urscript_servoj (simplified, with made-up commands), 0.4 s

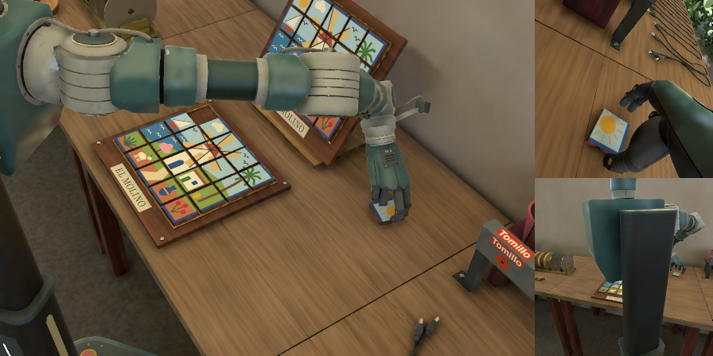R joints 76 66 -118 64 -99 80 -31, 385 -590 862, 2 1 -100, -81 -58 -2, 72, tips 15 3 124, 24 90 125, 6 90 125, -10 41 66, -21 39 60. Torso joints 807. Base. Camera -566 -641 1848, 67 23 -71, 33 -95 1
servoj([1.3185, 1.1504, -2.0585, 1.1088, -1.7218, 1.3914, -0.5479])
rq_move(65)
set_thumb([0.015, 0.003, 0.124])
set_index([0.024, 0.090, 0.125])
set_middle([0.006, 0.090, 0.125])
set_ring([-0.010, 0.041, 0.066])
set_little([-0.021, 0.039, 0.060])
set_torso([0.807])
set_base([0.000, 0.000, 0.0000])

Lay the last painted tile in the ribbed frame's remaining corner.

servoj([1.2370, 1.0901, -2.0519, 1.0190, -1.6843, 1.3324, -0.5548])
rq_move(66)
set_thumb([0.015, 0.004, 0.124])
set_middle([0.006, 0.091, 0.125])
